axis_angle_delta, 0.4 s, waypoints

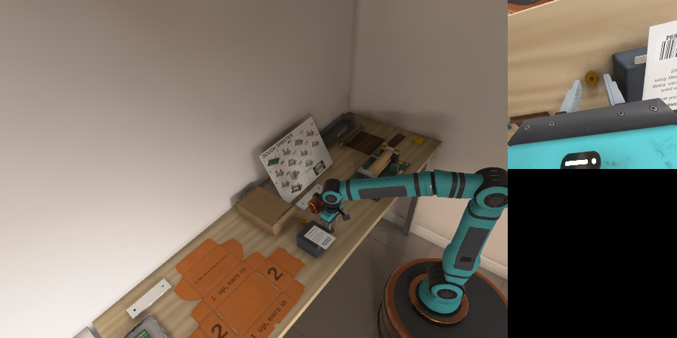R 579 64 42, 0 0 -100, 32 95 0, 41. Base. Camera 349 1047 1269, 39 -66 -64, -90 -41 -13

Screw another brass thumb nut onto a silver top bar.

position: 0.2 -0.3 -2.7; rotation: -0.01 0.16 -0.99 0.5; gripper: 4.1
base: 0.0 0.0 0.0
